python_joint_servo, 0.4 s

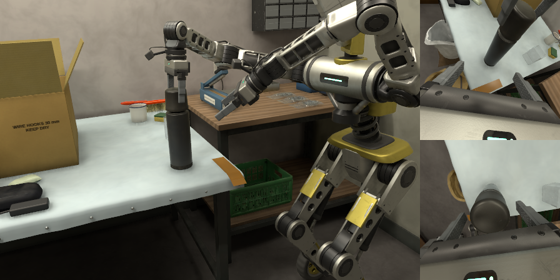R joints 103 30 -77 57 87 -109 32, 569 -252 259, 8 0 -100, -9 -100 0, 110. L joints 136 7 -126 107 71 -22 88, 472 -107 230, 55 -55 -63, -62 -77 13, 110. Torso joints 289. Camera 974 788 500, -42 -84 -34, -88 46 -5
right.servo_j([1.802, 0.530, -1.351, 0.990, 1.518, -1.895, 0.555])
right.gripper.move(0.110)
left.servo_j([2.379, 0.127, -2.192, 1.864, 1.232, -0.392, 1.543])
left.gripper.move(0.110)
torso.move(0.289)

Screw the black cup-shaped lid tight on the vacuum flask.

right.servo_j([1.807, 0.464, -1.347, 0.855, 1.519, -1.959, 0.027])
right.gripper.move(0.098)
left.servo_j([1.981, 0.172, -2.032, 1.783, 0.533, -0.509, 1.723])
